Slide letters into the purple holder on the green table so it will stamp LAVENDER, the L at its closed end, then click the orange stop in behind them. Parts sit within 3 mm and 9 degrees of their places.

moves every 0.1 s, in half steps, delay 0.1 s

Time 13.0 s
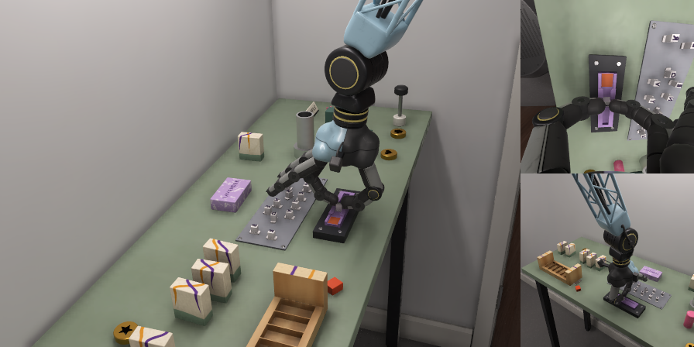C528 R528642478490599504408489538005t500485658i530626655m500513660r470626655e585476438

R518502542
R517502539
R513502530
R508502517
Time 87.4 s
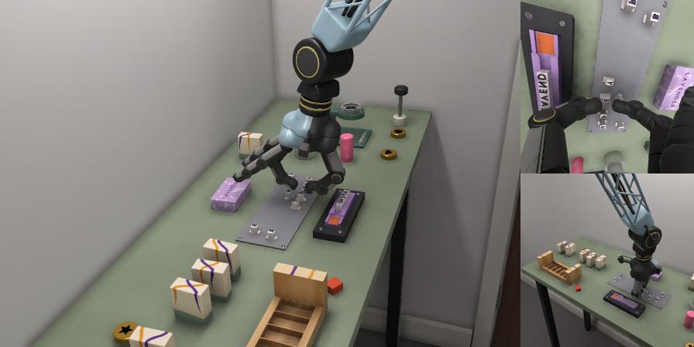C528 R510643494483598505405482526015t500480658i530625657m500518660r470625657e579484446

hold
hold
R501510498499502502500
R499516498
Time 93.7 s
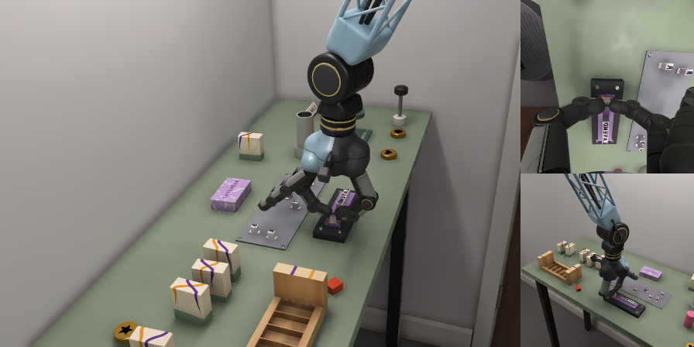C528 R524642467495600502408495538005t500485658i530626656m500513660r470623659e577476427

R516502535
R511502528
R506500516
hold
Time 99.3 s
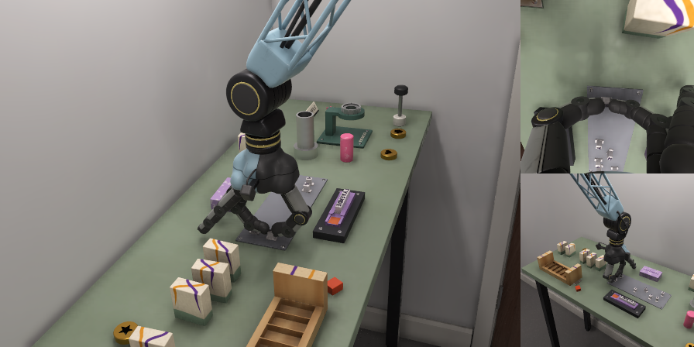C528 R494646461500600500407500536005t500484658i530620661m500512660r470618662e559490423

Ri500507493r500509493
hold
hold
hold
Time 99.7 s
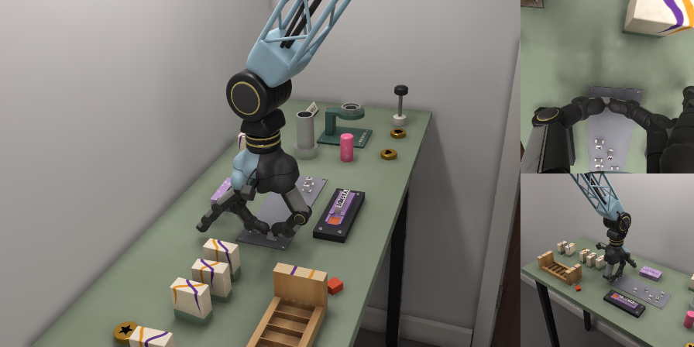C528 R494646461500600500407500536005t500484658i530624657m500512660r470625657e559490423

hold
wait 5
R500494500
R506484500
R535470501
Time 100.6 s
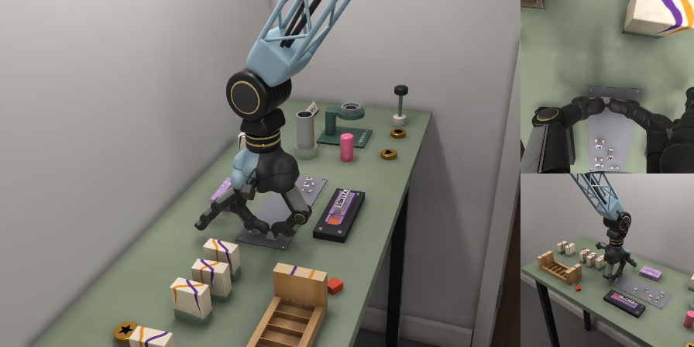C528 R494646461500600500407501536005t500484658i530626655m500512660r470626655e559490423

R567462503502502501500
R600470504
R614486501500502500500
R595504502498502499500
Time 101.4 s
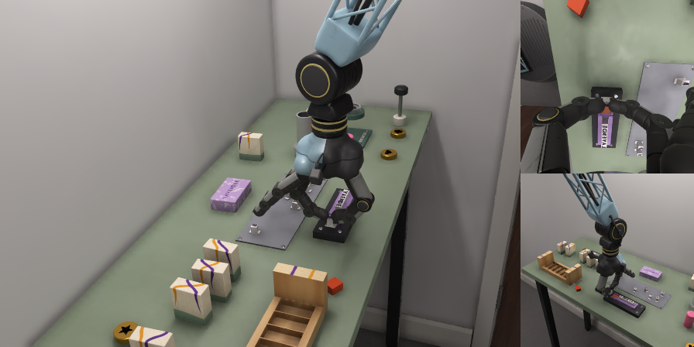C528 R522641462500600500408500538005t500484658i530626655m500512660r470626655e575476424

hold
R501504504501500498500
R502504507499500496500
R503504511
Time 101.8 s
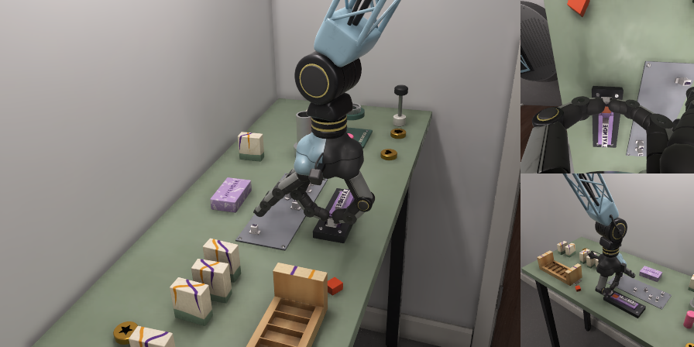C528 R522642463501600500408501538005t500484658i530626655m500512660r470626655e574477424

R505502514
R506502516
R508504519
R509506521
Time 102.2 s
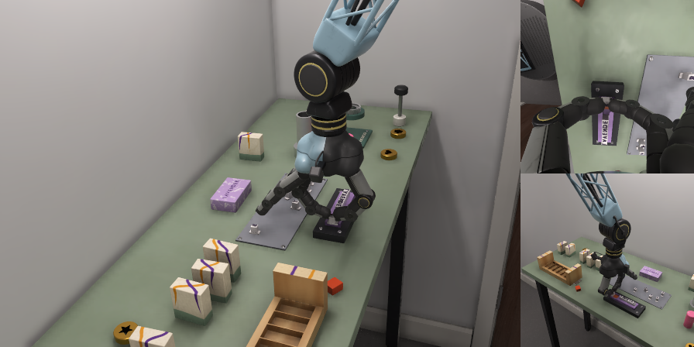C528 R523642466502600499408502538005t500484658i530626655m500512660r470626655e574478425

R510504523
R511502521
R509502519
R507502514
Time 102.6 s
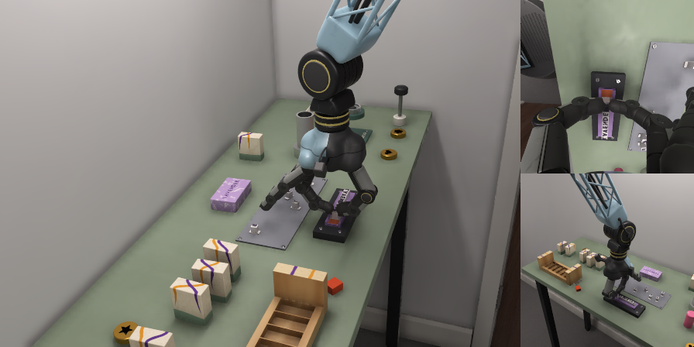C528 R525642470502600499408502538005t500484658i530626655m500512660r470626655e574478428

R503500511
hold
R501502502
hold
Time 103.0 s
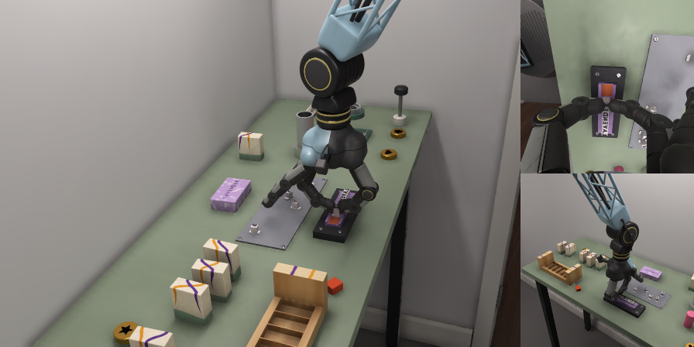C528 R525642472502600499408502538005t500484658i530626655m500512660r470626655e575479429

hold
Rt500503498m500495498
R500500500t500501499m500498499
Rt500499500m500501500
hold
Rt500498500m500502500
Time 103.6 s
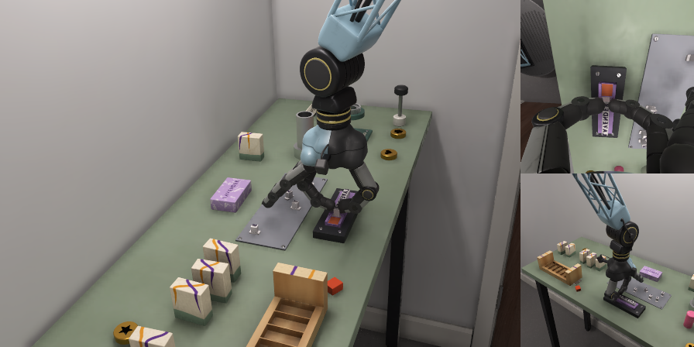C528 R525642472502600499408502538005t500484658i530626655m500512660r470626655e575479429

Rm500502500
Rt500496500i500500501m500505500
Rt500493500i500499501m500508500r500499501
Rt500493500m500508500
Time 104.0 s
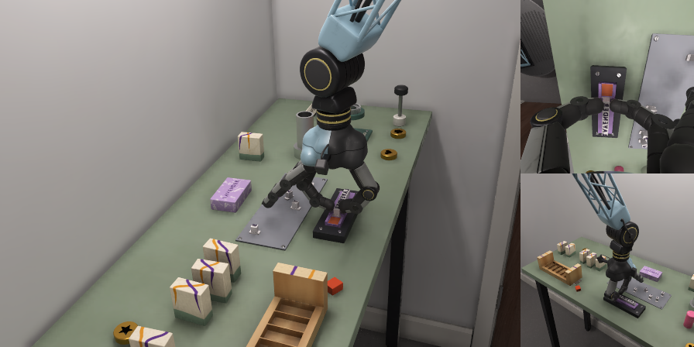C528 R525642472502600499408502538009t500482658i530626655m500514660r470626655e575479429

Rt500495500
Ri500500501r500499501
hold
hold
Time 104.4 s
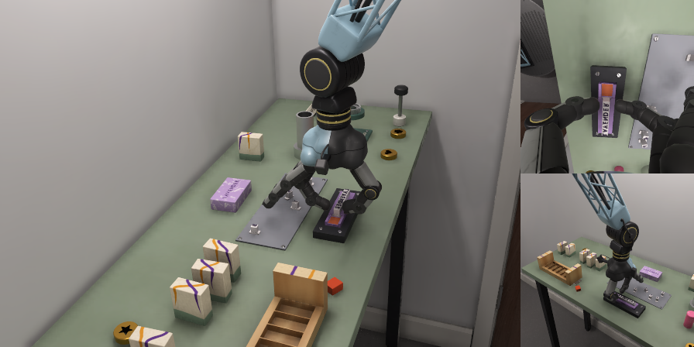C528 R525642472502600499408502538023t500476658i530625656m500522660r470625657e575479429

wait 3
R500496500
R500486500
R499480496500502500500
R499480481500508500500
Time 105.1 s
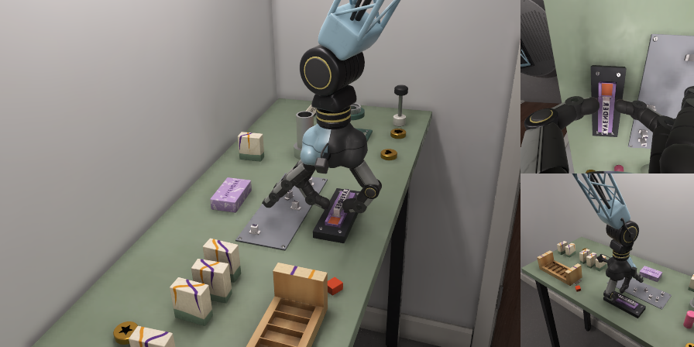C528 R525641472502600499408502538024t500475658i530625657m500522660r470625657e576478429

R496484462500516500500
R491488433500524500500
R488494410500528500500
R486500395502530501500
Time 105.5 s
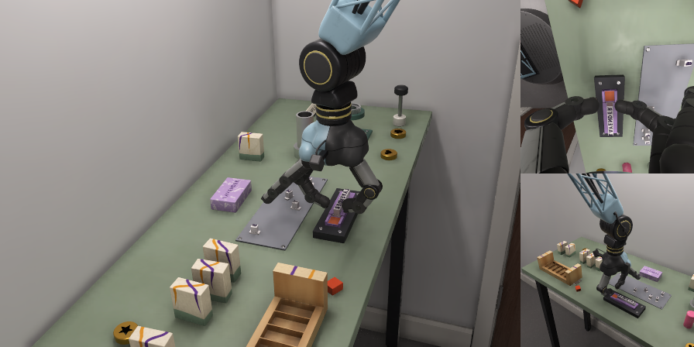C528 R524638464501600499412502548024t500475658i530625657m500522660r470625657e576475422

R485504393502530501500
R487508393500530500500
R486514403500528500500
R488518418499524502500
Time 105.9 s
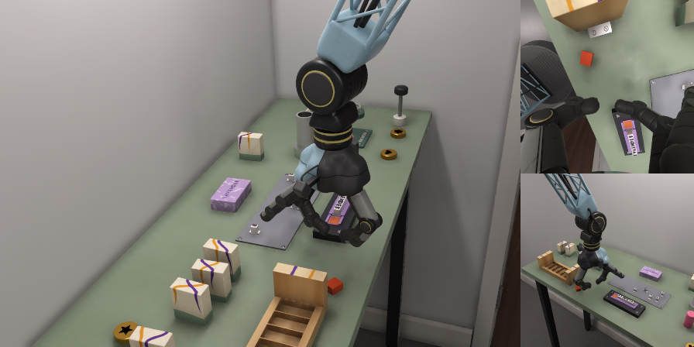C528 R521638442501600500425501567024t500475658i530625657m500522660r470625657e574472408

R492522434499520502500
R495526455500516500500
R496526474500512500500
R497516489
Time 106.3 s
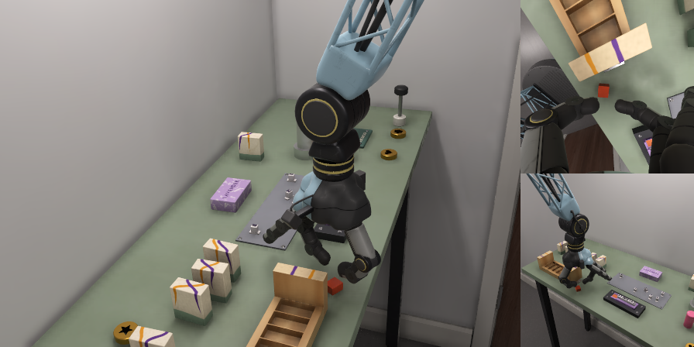C528 R520643428500600500437500578024t500475658i530625657m500522660r470625657e570474399

hold
R500500500500500500500
R500500500
hold
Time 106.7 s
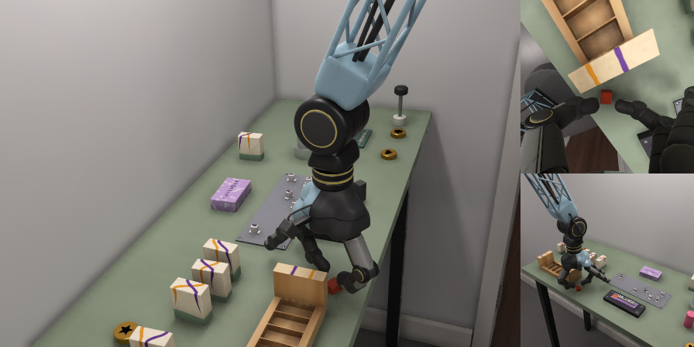C528 R519645426500600500439500579024t500475658i530625657m500522660r470625657e569475398

R502502501
R500510500
R499516498499502502500
R499514498
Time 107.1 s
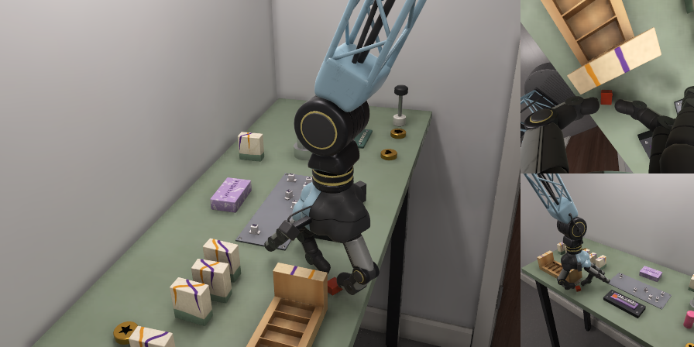C528 R519646426500600500439500579024t500475658i530625657m500522660r470625657e568476398

R500508500
hold
R498502499
hold
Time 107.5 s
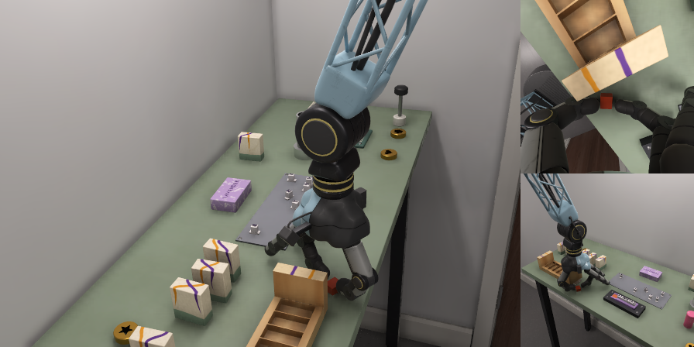C528 R519648426500600500440500580024t500475658i530625657m500522660r470625657e567477399

hold
Rt500504500m500498500
Rt500506500m500495500
Rt500506500
Rm500495500
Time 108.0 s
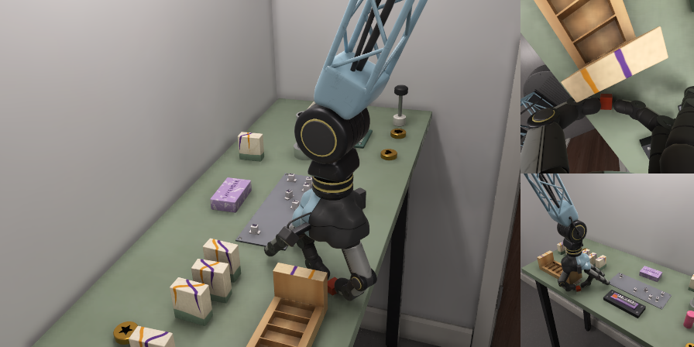C528 R519648426500600500440500580018t500479658i530625657m500520660r470625657e567477399

Rt500504497i500497503m500492496r500498501
Rt500504497i500494505m500491495r500496504
Rt500502498m500495497r500496504
Rt500503498r500493506
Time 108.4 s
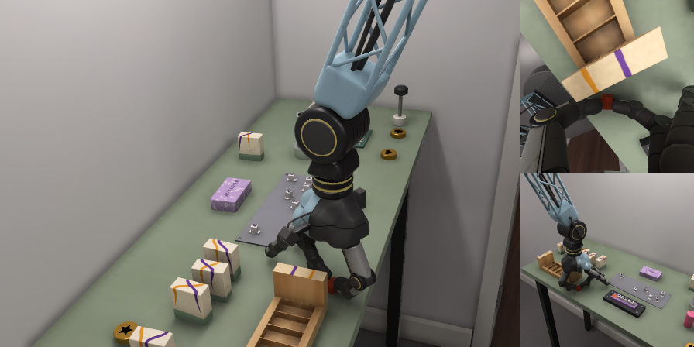C528 R519648426499600500440500580013t500481657i530621660m500517659r470622659e567477399

Rt500504498i500495503m500495498r500496503
Rt500505498i500494504m500494497
Ri500494504m500493497
Ri500509493m500492497r500507494
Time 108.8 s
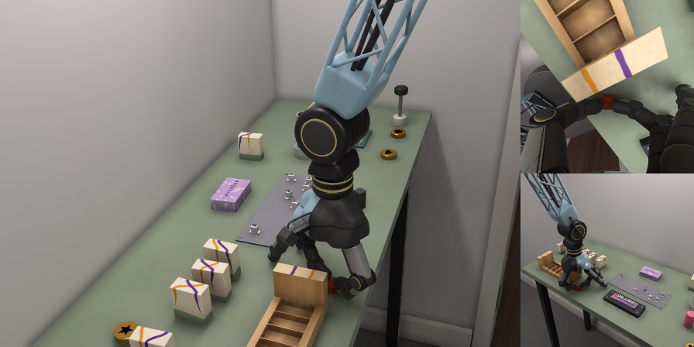C528 R519648426500600500440500580013t500481657i530615665m500517659r470614666e567477399

hold
Ri500511491
Rr500507494
Rr500507494
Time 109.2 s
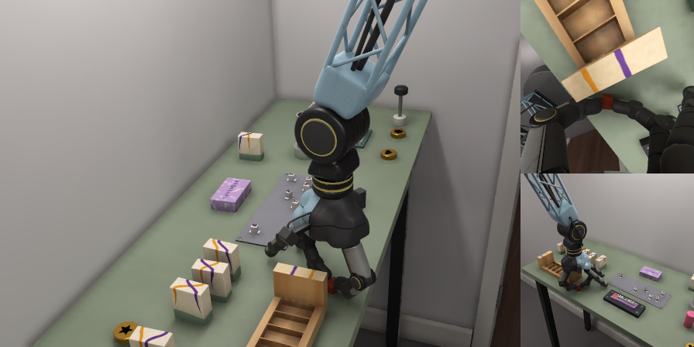C528 R519648426499600500440500580013t500481658i530624657m500517660r470616664e567477399

Rr500507494
Rr500507494
hold
hold
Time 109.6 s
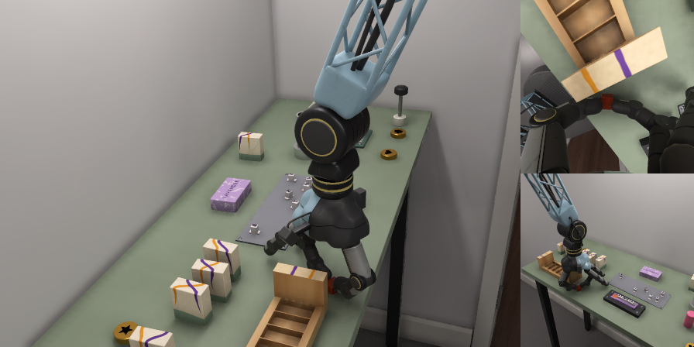C528 R519648426499600500440500580013t500481658i530626656m500517660r470621661e567477399

hold
R500492500
R501482502500498500500
R503470521501488498500
R505462545501478498500
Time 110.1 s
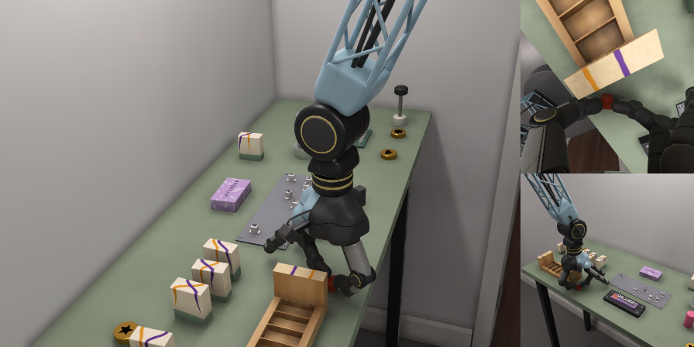C528 R519646426499600500440500580013t500481658i530626656m500516660r470623659e568476399

R509464577500472500500
R512472602500466500500
R513484615498464499500
R511494615498464499500
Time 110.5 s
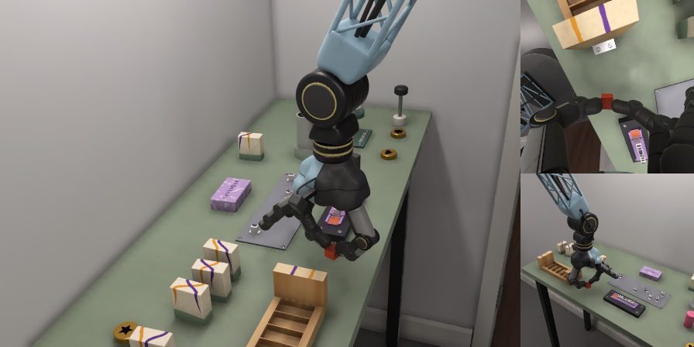C528 R521639441500600500425500566013t500481658i530626656m500516660r470623659e574473407

R512500602500468500500
R511506585502472501500
R506510557502478501500
R503510536500482500500
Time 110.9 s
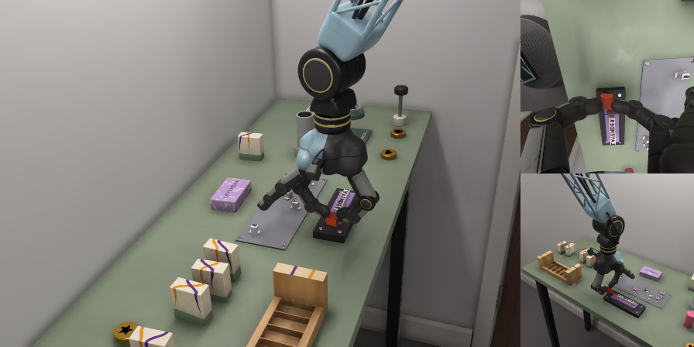C528 R523639462500600500411500546013t500481658i530626656m500516660r470623659e576475423

R502508515500490500500
R501502504
hold
hold
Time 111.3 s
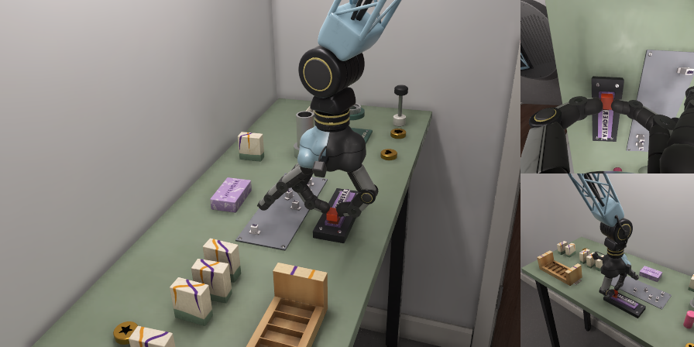C528 R523641467500600500407500538013t500481658i530626656m500516660r470623659e576477427

R501502502
R503502505
R503504505
R501506502
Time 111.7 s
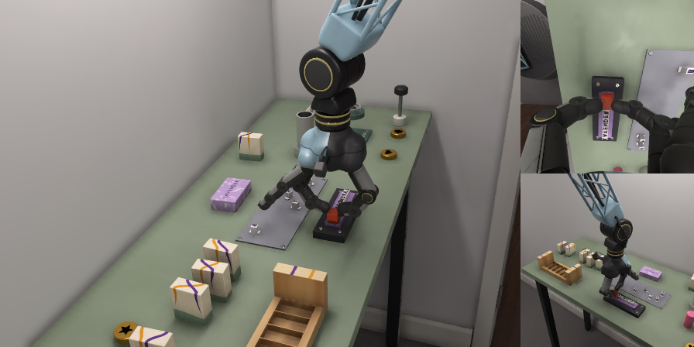C528 R524641467500600500408500538013t500481658i530626656m500516660r470623659e576477427

R500506500
R499504502
R501504502
R500504500
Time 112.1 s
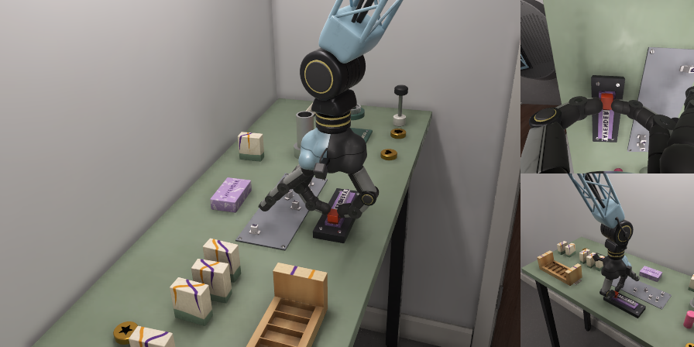C528 R524642468500600500408500538013t500481658i530626656m500516660r470623659e576477428

hold
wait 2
Rt500504498m500494497r500503497
R500502500t500501499m500498499r500501499
Rt500499500m500501500r500500501
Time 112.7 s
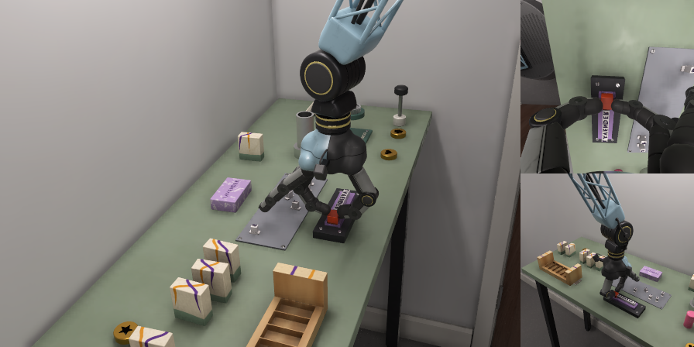C528 R524642468500600500408500538013t500481658i530626656m500516660r470623659e575478428

Rr500501500
Rt500499500m500502500r500501499
Rt500498500m500502500
Rt500498500i500500501m500503500r500503498
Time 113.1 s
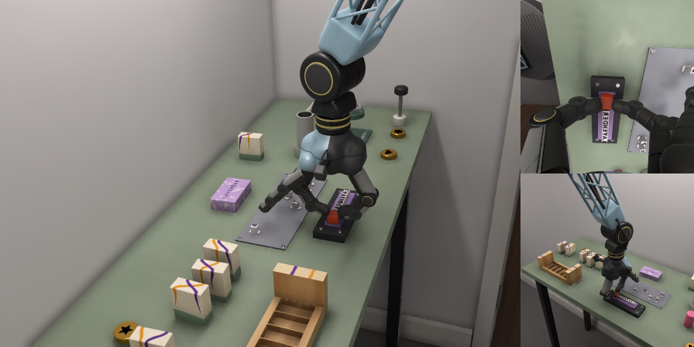C528 R524643468500600500408500538014t500480658i530626656m500517660r470621660e575478428

Rt500498500r500502498
Ri500499501
Rr500501499
R502496501r500504496
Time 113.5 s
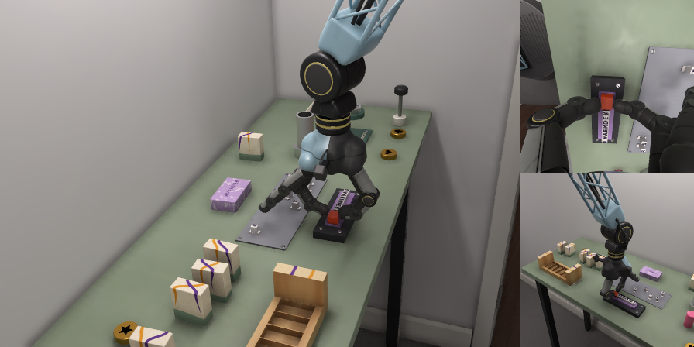C528 R524643468500600500408500538018t500478658i530626656m500520660r470621660e575478428

R502488501
R500484500
R498488499r500503497
hold
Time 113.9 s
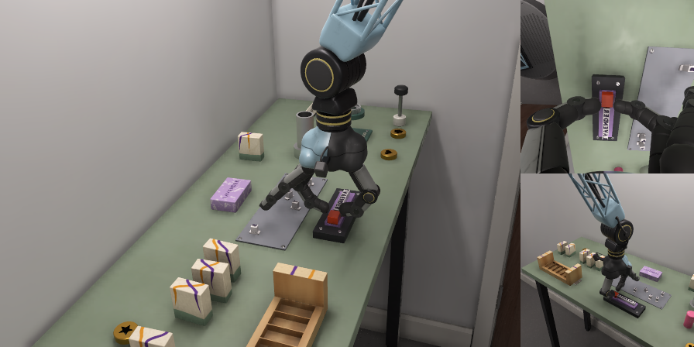C528 R524641468500600500408500538019t500478658i530625657m500520660r470621660e576477427

hold
Rr500503497
Rt500502500m500498500r500504496
Rt500505500m500495500
R502502501
R499502502t500504500m500495500
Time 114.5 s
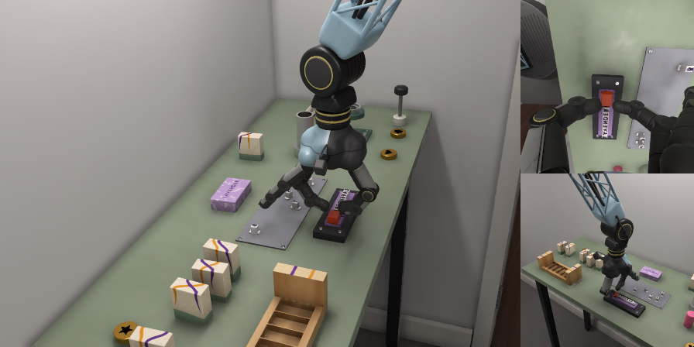C528 R524640468500600500408500538014t500480658i530625657m500517660r470620661e577476427

R499504502t500503500m500495500
Rt500503500m500495500
Rt500503500m500495500
Rt500504500m500495500
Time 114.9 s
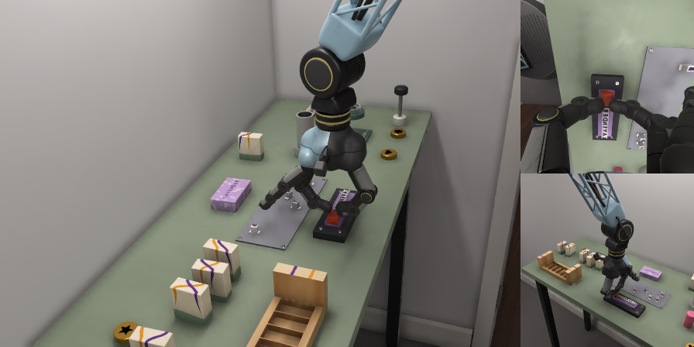C528 R524641468500600500408500538005t500484658i530625657m500512660r470620661e576477427

Rt500504500m500495500
Rt500504500i500502499r500507494
Rm500498500
hold
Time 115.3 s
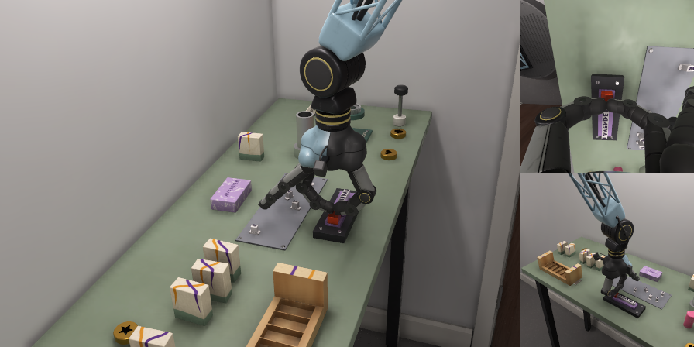C528 R524641468500600500408500538000t500487658i530626655m500508661r470622660e576477427

Rr500503497
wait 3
Rr500503497
hold
hold
R500504500
R500508500
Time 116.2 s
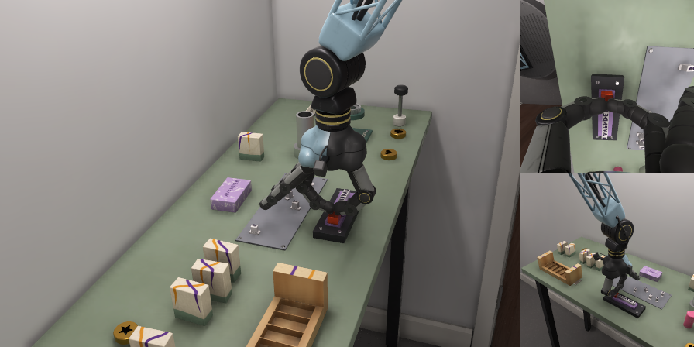C528 R524641468500600500408500538000t500488659i530625657m500508661r470623658e576477427

R500512500
R500516500
R500520500
R500524500
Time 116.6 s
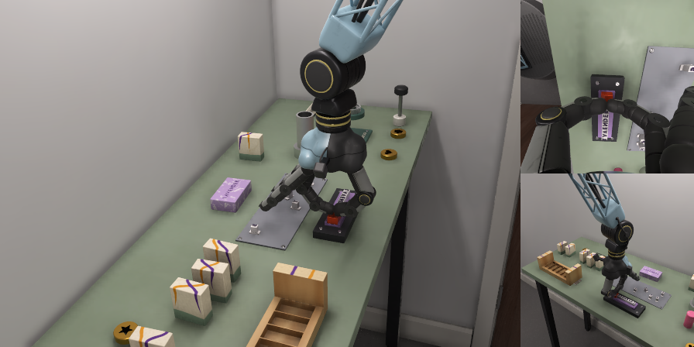C528 R524642468500600500408500538000t500488658i530625657m500508660r470623658e575477428

R500526500
R500530500
R500532500
R500534500
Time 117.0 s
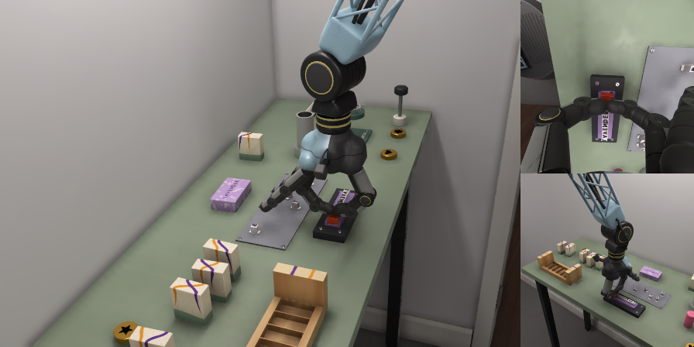C528 R524642468500600500408500538000t500487656i530625657m500508658r470623658e575478428

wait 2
R500514500i500501499r500503498
R500496500t500501501m500499501r500501499
R500482500t500500499i500501500m500500499r500499500
R502468501t500498499m500503499r500499501
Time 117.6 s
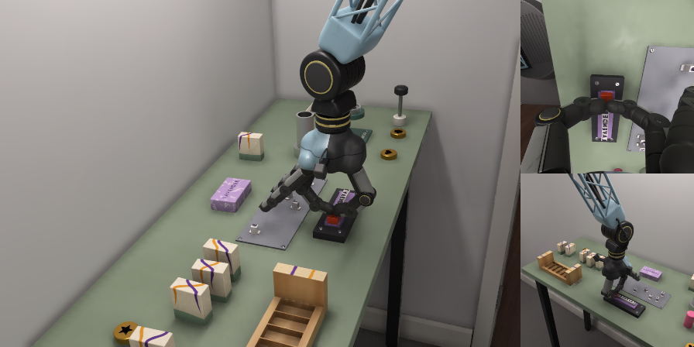C528 R524642468500600500408500538000t500487657i530624657m500508659r470625657e576478428

R505446497t500493500m500508500
R510430494t500489501i500501499m500511501r500501499
R517422490t500487501m500513501
R525422484t500486501m500513501
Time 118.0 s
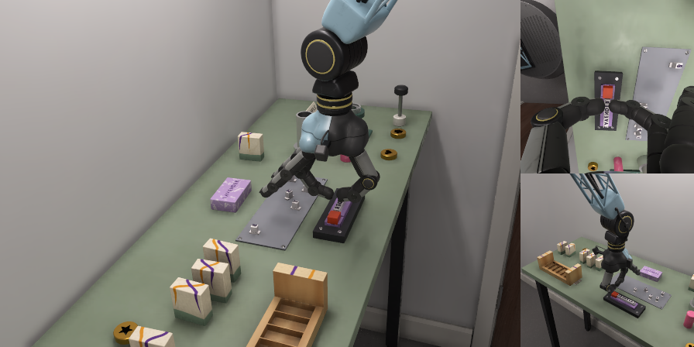C528 R525632468500600500408500538009t500482657i530624658m500514659r470624658e582472424

R532428479t500487501m500513501r500501499
R535438478t500487503i500502498m500513501
R532456481t500487508m500513506
R525472484t500487512m500512511
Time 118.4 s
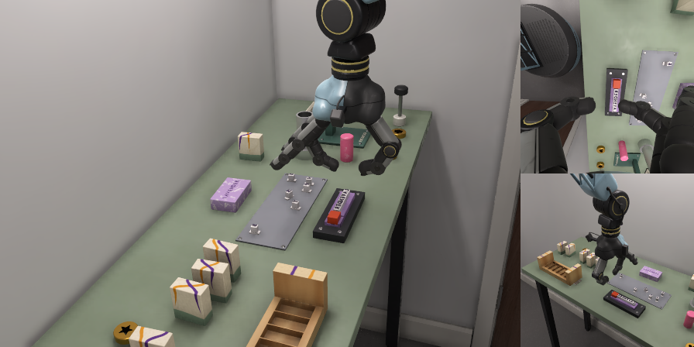C528 R531616464499600500408499538039t500468658i530623659m500530660r470624657e595463416

R513488491t500492511m500509511
R505498497t500496505i500503497
Rt500499502
hold
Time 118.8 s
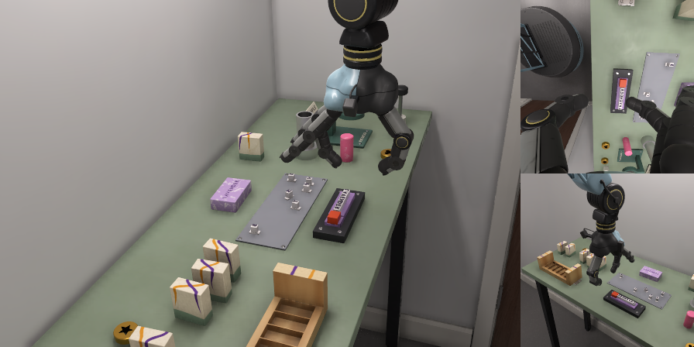C528 R534613462500600500408500538064t500456670i530623659m500543672r470625657e599460414

hold
Rt500501499
hold
Rt500500499
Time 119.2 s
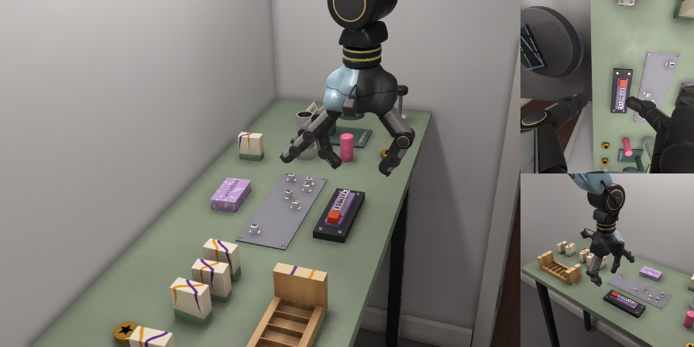C528 R534613462500600500408500538064t500455671i530622659m500543672r470625657e599460414

hold
hold
hold
hold
